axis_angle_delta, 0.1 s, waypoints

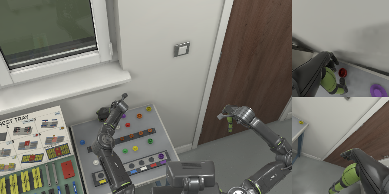R 452 -280 1038, 0 0 -100, 100 0 0, 96, tips 15 -12 123, 21 106 124, 4 106 125, -13 107 122, -28 104 102. L 663 347 813, 0 2 -100, -42 -91 -2, 27, tips 16 -18 106, 16 -76 108, 6 -44 74, -10 -40 66, -21 -39 59. Base. Camera -444 207 2406, 62 -5 -78, -8 -100 0

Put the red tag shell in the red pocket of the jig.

right position: 0.0 0.0 0.0; rotation: -0.49 -0.86 0.16 0.1
left position: 0.0 0.0 -0.4; rotation: -0.17 0.17 -0.97 0.2; gripper: 2.5; thumb: 0.1 -0.3 0.0; index: 0.0 0.3 0.0; middle: 0.0 0.0 -0.2; ring: 0.0 0.0 0.0; little: -0.1 -0.1 -0.1
base: 0.0 0.0 0.0
